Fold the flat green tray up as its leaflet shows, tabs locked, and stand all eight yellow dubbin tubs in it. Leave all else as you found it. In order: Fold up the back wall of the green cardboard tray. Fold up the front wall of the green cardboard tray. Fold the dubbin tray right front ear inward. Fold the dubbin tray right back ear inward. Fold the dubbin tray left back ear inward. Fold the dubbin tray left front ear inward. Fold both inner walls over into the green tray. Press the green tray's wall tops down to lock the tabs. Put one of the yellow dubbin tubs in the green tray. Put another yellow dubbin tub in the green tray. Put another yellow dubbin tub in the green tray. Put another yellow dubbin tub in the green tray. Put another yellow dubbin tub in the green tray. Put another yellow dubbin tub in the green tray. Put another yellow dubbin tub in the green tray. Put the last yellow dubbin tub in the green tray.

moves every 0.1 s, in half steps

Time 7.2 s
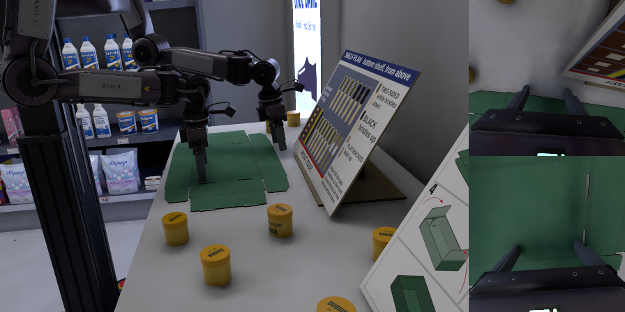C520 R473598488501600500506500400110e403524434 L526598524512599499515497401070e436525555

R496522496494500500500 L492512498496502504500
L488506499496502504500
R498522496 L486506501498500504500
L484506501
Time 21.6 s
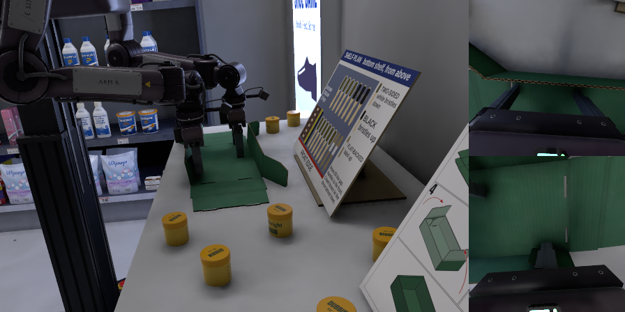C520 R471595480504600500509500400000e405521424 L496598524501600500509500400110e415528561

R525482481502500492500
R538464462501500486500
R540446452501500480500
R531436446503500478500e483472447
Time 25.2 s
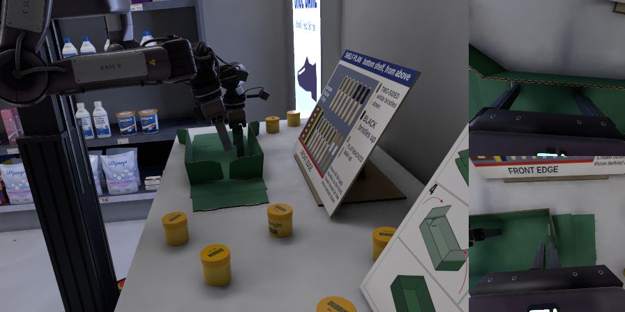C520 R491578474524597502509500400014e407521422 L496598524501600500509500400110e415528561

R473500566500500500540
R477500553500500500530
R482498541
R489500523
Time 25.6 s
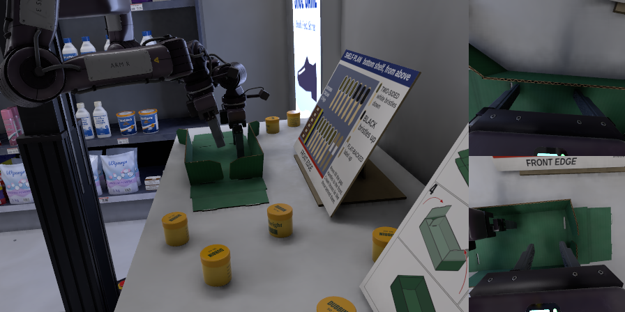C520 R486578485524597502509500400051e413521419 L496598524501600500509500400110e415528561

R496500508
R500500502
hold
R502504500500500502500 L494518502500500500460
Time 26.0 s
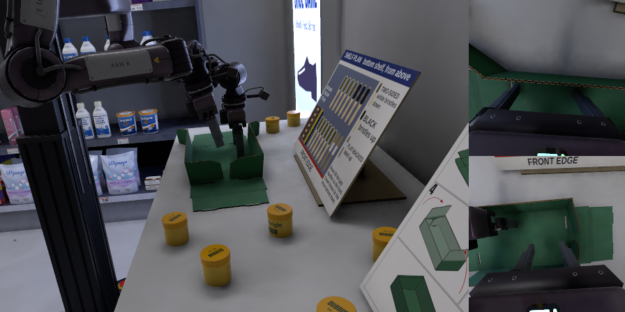C520 R486578485524597502509500400051e414521418 L496598524501600500509500400110e415528561

R502524500499500510500 L496500502500500494460
R502544502497500520500 L498474500501500486460
R498548502497502526500 L500440502501500478460
R494542502497502526500 L498418504501500474460
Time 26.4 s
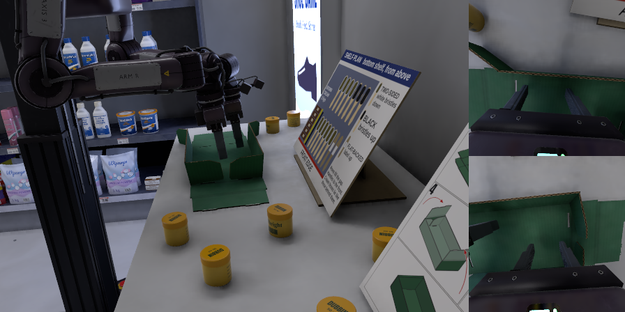C520 R487588485508600501508500400051e411525432 L497590524513599501509500400070e412527568

R494536502499500520500 L507426518503500476460
R498532502499498512500 L524442537501500482460
R500530500 L541466556499500490460
R500528498 L550490567500500496462
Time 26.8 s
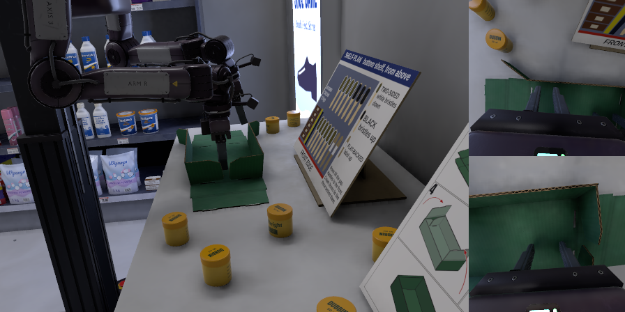C520 R486595486500600500509500400051e413527440 L503579534524597501508499400017e410526576

R500524496 L552500573
R498520496 L550502573
R498514500 L543500564
R498512502 L535504548502500500500
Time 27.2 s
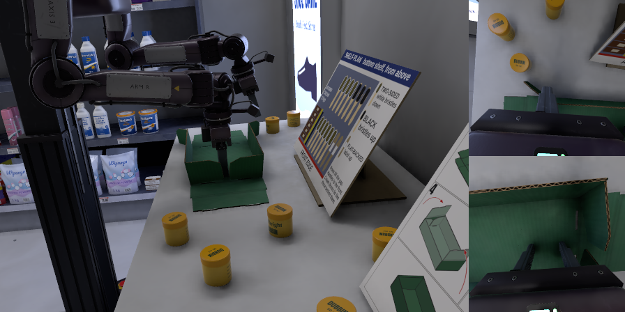C520 R486598485500600500509500400050e414527437 L514580549524597501508499400000e411527567

R498514500e514500493 L517528527502500504500
R498520500e516500491 L505550510500500506500
Re512500493 L498558506498500508500
L491554513498500508500
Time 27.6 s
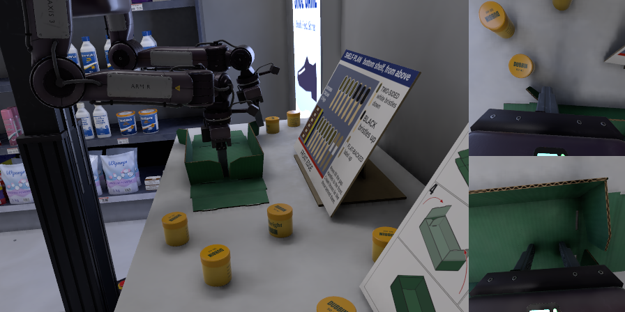C520 R486598485500600500509500400050e416526437 L515590552519598501508500400000e415527565

L467536526500500506500
L444520535500500506500
R498520500500502500500 L421518526500500508500
L418510504
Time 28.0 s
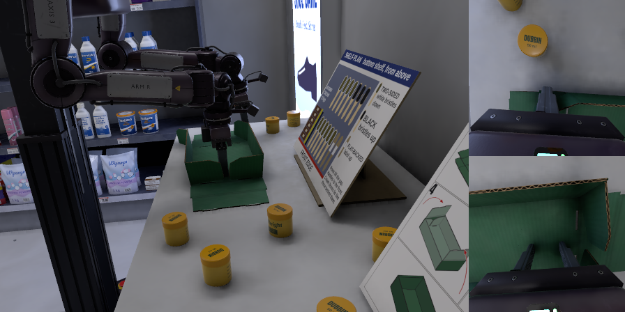C520 R486598485500600500509500400050e416527437 L502594557515599501508500400000e407527565

L427500476500500502500
L439498451
L462500434
L482502427
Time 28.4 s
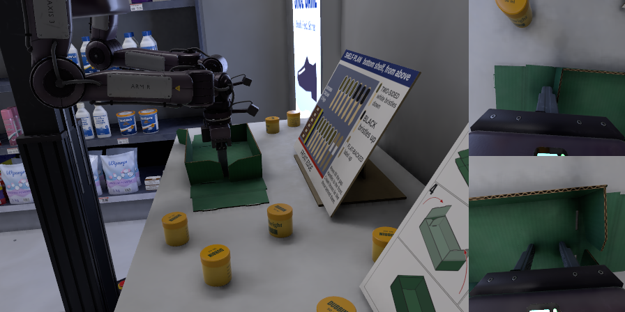C520 R486598485500600500509500400050e416527437 L491594545514599501508500400000e397525569

L506506428
L525508435
L535506450
L534502468
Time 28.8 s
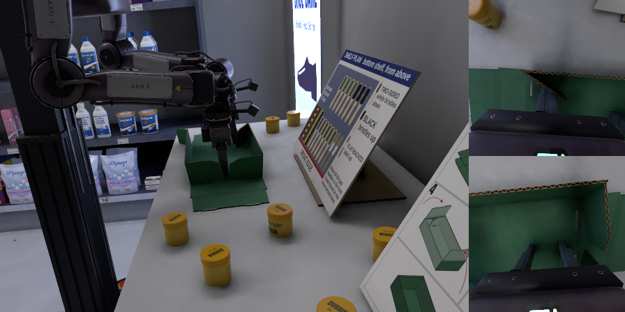C520 R486598485500600500509500400050e416527437 L496596533514599502508500400000e407526570

L508494494
L477482517
L462462538500500498500
L463444550500500494500
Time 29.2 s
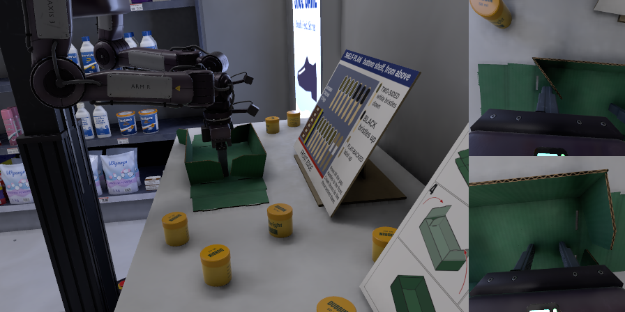C520 R486598485500600500509500400050e416527437 L491589538515599501508500400000e403525572

L469436556501500488500
L475440553501500484500
L450464533501500488500
L416490508
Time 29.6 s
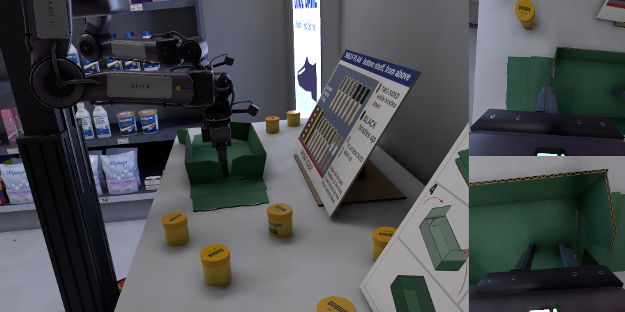C520 R486598485500600500509500400050e416527437 L480579546524597502508500400000e388519582

L402502499
L400504497
L402502495e512436606
L404504497e533444594
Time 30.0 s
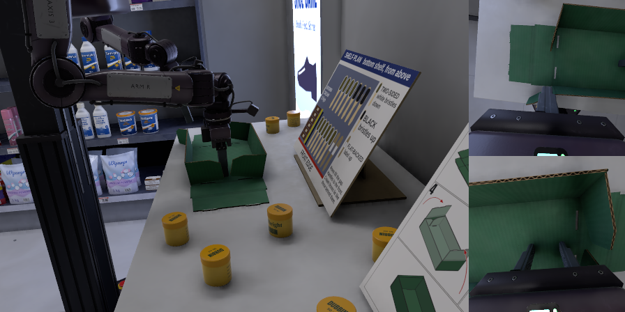C520 R486598485501600500509500400050e416527437 L458579545525597502508500400000e384505603

L416520500500500504500e521462557
L434538502500500506500e493480518
L464556502498500508500e473498483
L496568508499500512500
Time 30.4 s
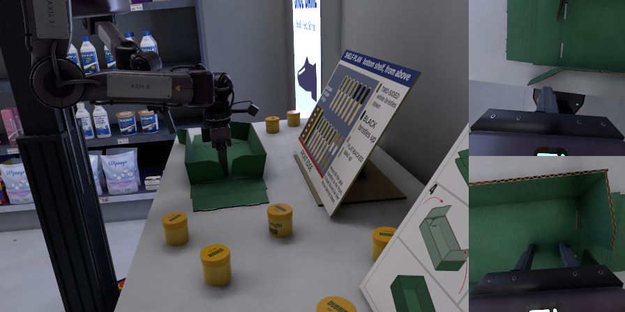C520 R486598485501600500509500400050e416527437 L446589546520598501508500400000e384500609

L529550526499500510500
L552524541500500506500
L566508535500500506500
L577508518500500506500
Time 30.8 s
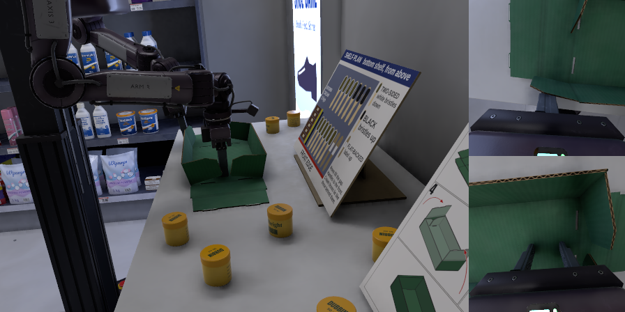C520 R486598485501600500509500400050e416527437 L458594553515599501509500400000e378505598

L580502490498500506500
L572500464498500506500
L553500441500500508500
L534500428501500512500
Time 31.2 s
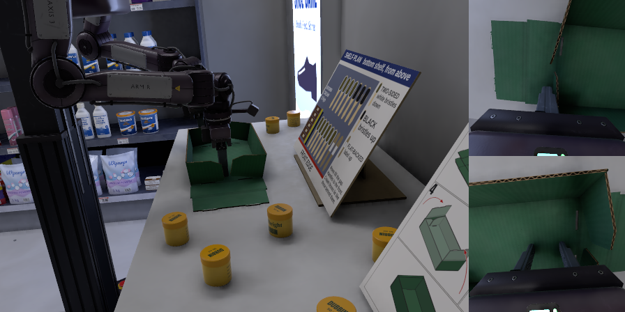C520 R486598485500600500509500400050e416527437 L471594544509600501508500400000e386517584

L508504427499500512500
L488506431498500508500
L475506445
L472504463500500502500
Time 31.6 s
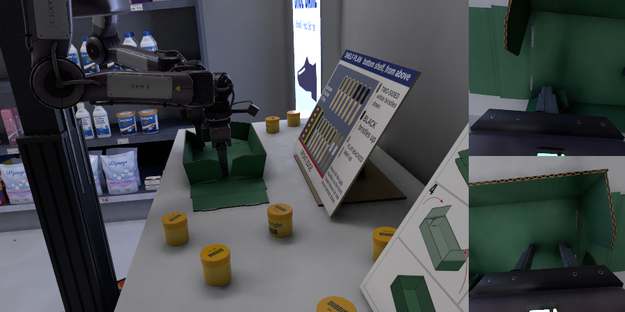C520 R486598485500600500509500400050e416527437 L469595531504600501508500400000e394521581

L494494492500500498500
R498516500500500500460 L521482521500500492500
R498496500500500494460 L532464544499500486500
R498468500501500486460 L531446554501500480500
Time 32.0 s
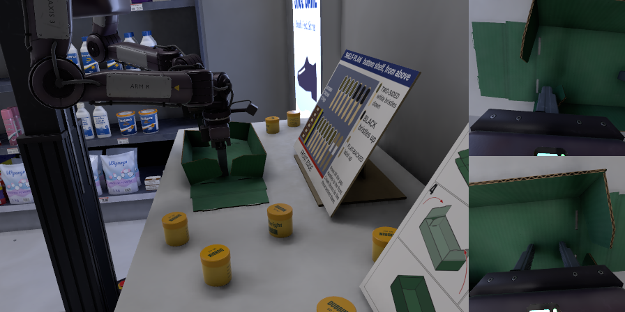C520 R487597486503600500509500400051e415527436 L473590536512599501509500400000e393520585

R498432500503500478500 L519434559503500478500
R496412496503500476460 L509436560501500478500
R497414480503500476466 L513460557501500486500
R502430460501500480500 L523486555
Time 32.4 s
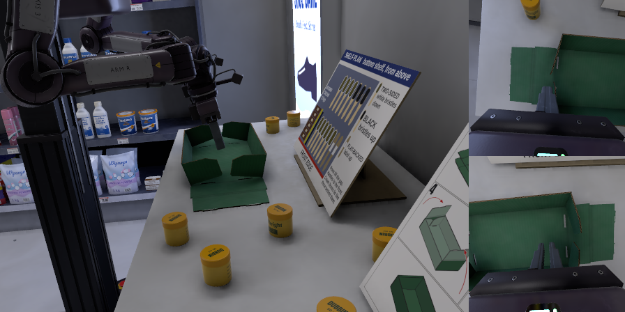C520 R486579483521598502509500400010e410523424 L476579550524597502508500400000e386513593

R506464432501500488500 L523502555504500502500
R509494405 L517512557506498504500e492510466
R507508398498500500500e447490515 L509522560510498503500
R505512400e465492514 L501528560512500503500
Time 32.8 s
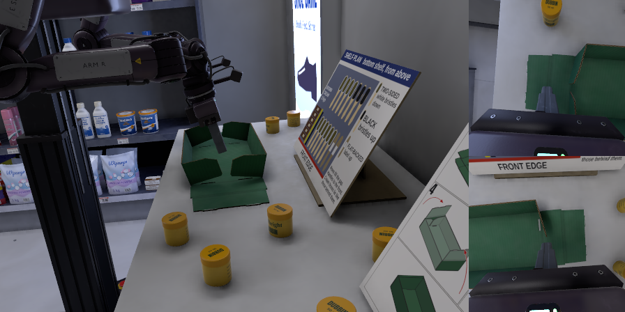C520 R488578463524597502509500400000e399519421 L480582562522597507509506401000e383515586

R507526402490502503500e489490487 L495534558512500505500
R507542403484502505500 L495534556512500505500
R507550405480502505500 L495534554512500505500
R505552410478500505500 L495532552512500505500
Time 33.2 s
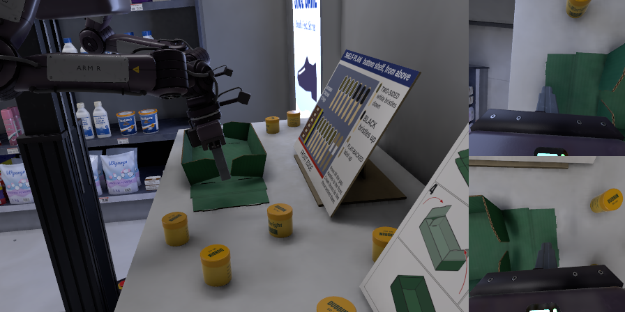C520 R490587442521597490508488401000e400516415 L479590575518597516508515401000e386514591

R504546424480500503500 L494528546512500503500
R503534442484500503500 L494522536510500503500
R500518470 L495512520
R500504492
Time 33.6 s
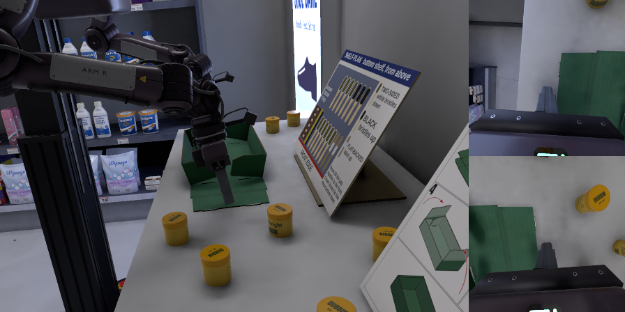C520 R491594431519596481509479403000e405512406 L478594581515596522508521403000e388512596

hold
hold
R498498500
hold
R498506502 L500506498
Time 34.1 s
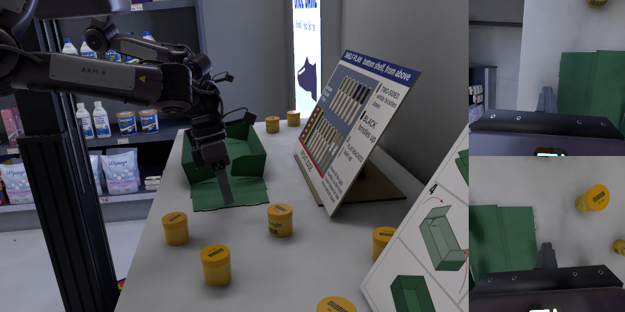C520 R491593431519596481509479403000e405512406 L478594581515596522508521403000e388512596

R498520508 L498520494500498500500
R501524510 L498524492
R501520510 L498520492
R499512512 L499512488
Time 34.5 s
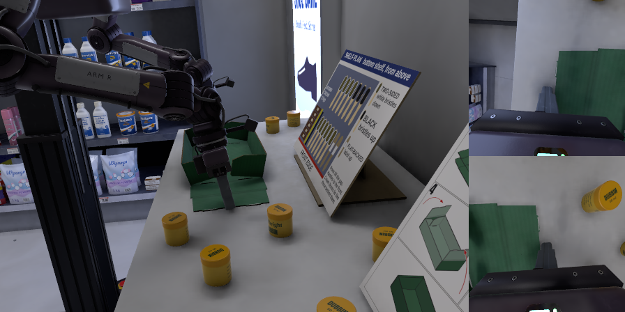C520 R492598433519596481509479403000e408512405 L478598579515596522509521403000e391513597

R495506514 L499506486
R495504518 L499506478
R495504520 L499508476
R497496520498500500500 L499498478500502500500
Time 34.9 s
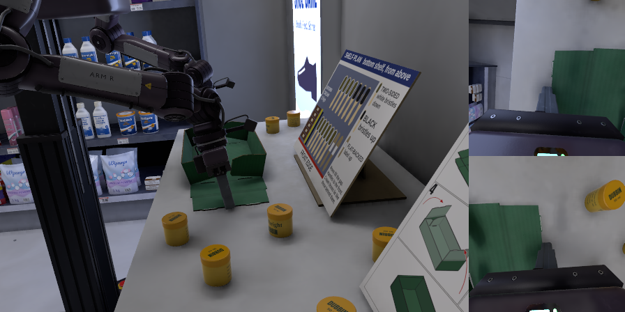C520 R491598435519596480508478403000e409512405 L478598578515596524510523403000e393513598

R497480520494498498500 L499482476504502500500
R497464520490498499500 L501464476510502499500
R495456526486498499500 L501456472514502499500
R494454534486498497500 L500454468514502501500
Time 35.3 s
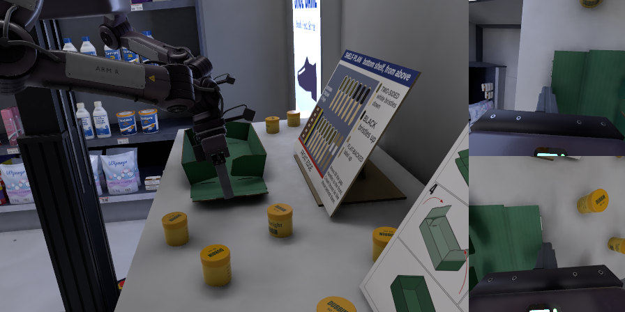C520 R491591436520593469508467406000e413511402 L478592576514593534509533406000e400511606

R494456538486500499500 L500456462514502501500
R496468530490500499500 L500466468510502499500
R497484518
hold
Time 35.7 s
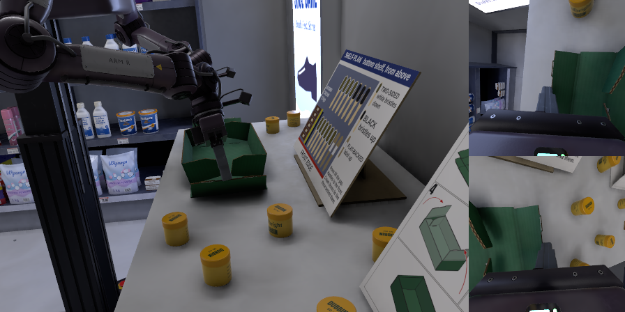C520 R491585441521589460508458410000e419511401 L479585572514589543508542410000e410509609

hold
hold
hold
L498500492498500500500
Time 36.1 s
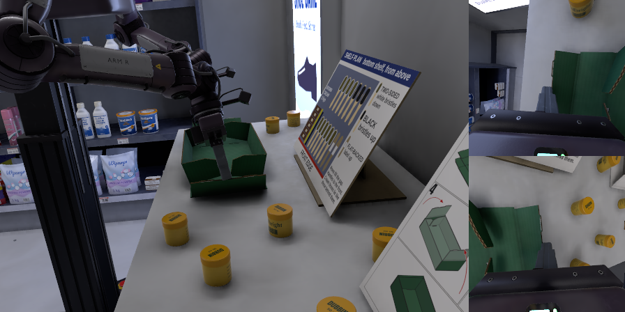C520 R491584441521590461508458409000e419511401 L479585572514590542508541409000e409509609

R500512496510500501500 L496512502490500501500
R501534478522500503500 L497532520476500499500
R498550468532498502500 L496548530468502496500
R498558470534498502500e442516539 L494556530468500496500
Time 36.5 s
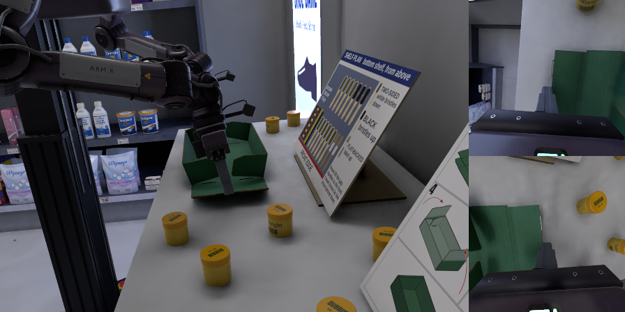C520 R491592435519595477509474404000e408512405 L479593577515595526508525404000e395512601

R497548482530500502500 L493548518470500498500
R498528500526502503500 L496530502474500497500e462520422
R497510512520500501500 L497510490482500497500e481512449
R497496516510500499500 L499496486490500499500e490506468
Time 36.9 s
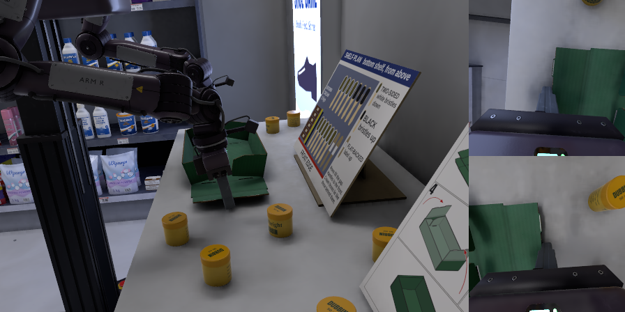C520 R491598435518598493509491401000e402516413 L478598577517598510509508401000e385516584

R495484520506500500500 L497486480
R495478524 L499478476
R495472526 L499472474
R495468528 L499466472
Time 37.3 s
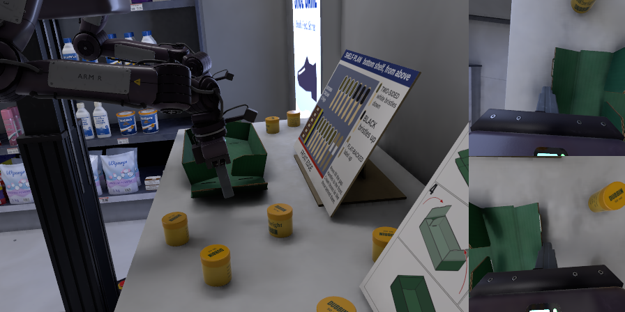C520 R491593438518598494509493401000e401517417 L479593575517598510509508401000e384516581

R496466530502500500540 L498464470498500500540
R496462530500500500540 L500462470498500500540
R495458528500500500540 L501458472498500500540
R497456524500500500540 L499456478498500500540
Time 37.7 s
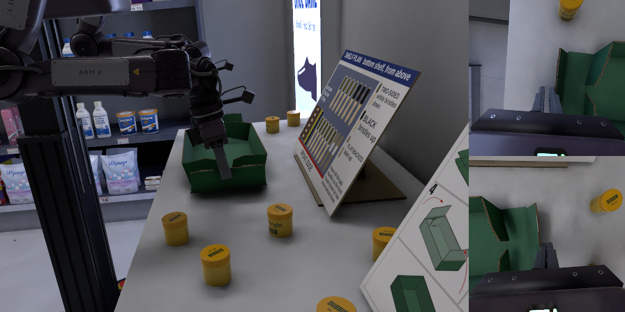C520 R490583444518598495509493401009e399520425 L479583569517598508509507401016e383517578

R495452524500500500540 L499454476500500500540
R496450532500500498540 L500452466500500500540
R494456546500500500534 L502456454498500500526
R493468558502500500500 L503468442
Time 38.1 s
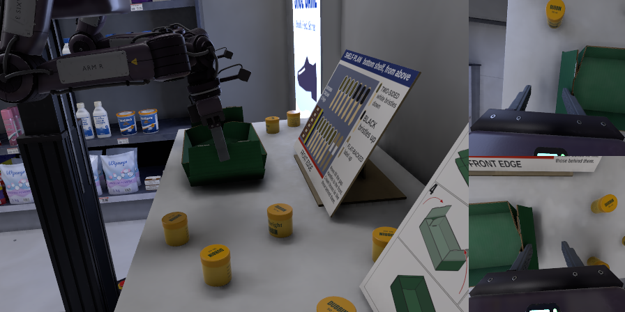C520 R490574452518598495509493401064e398523439 L479574561516598508509506401063e383518575

R494482566504500500500 L504484434496500500500
R494496568504500502500 L504496432494500498500
R493504560506500502500 L503504438494500498500
R495512550508500500500 L501512450492500498500
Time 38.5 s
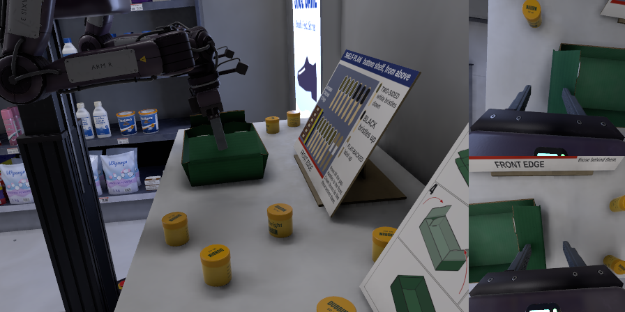C520 R488573464517599498509497400064e399523439 L481573548517598505509503401063e388519580

R498516540508500494500 L504518458494502494500
R500522532505500488500 L502524466497502488500
R497528524503500484500 L501528476501500484500
R497530516503500482500 L499530484501500482500
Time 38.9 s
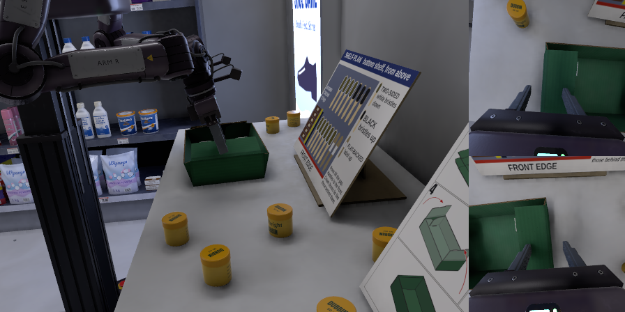C520 R488578473527596502509500400064e407519417 L482579540527596503509500400063e396517593

R495528510503500480500 L498528492501500480500
R494528502503500478500 L496530498501500478500
R494536496501498478500 L496536502503502480500
R496544494499496482500 L496544506505502482500
